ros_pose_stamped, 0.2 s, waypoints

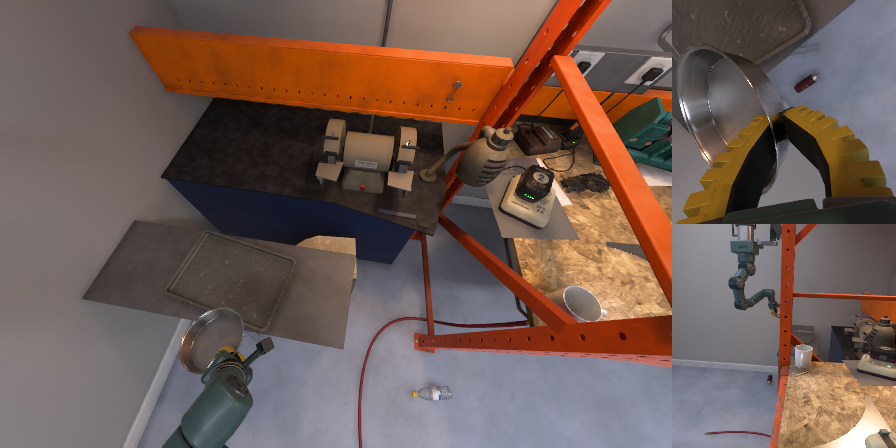R 193 251 266, 17 38 -91, -37 -83 -42, 1. Base. Head 10 62. Camera 263 11 892, 46 8 -88, 17 -98 0
pose: {position: {x: 0.1927, y: 0.2509, z: 0.2661}, orientation: {x: -0.955, y: 0.203, z: -0.044, w: 0.211}}
gripper: {position: 0.0014}
base: {forward: 0.0000, left: 0.0000, turn_left: 0.000}
head: {pan: 0.176, tilt: 1.084}

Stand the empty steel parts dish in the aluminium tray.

pose: {position: {x: 0.1927, y: 0.2506, z: 0.2669}, orientation: {x: -0.955, y: 0.203, z: -0.044, w: 0.213}}
gripper: {position: 0.0003}
base: {forward: 0.0001, left: 0.0250, turn_left: 0.000}
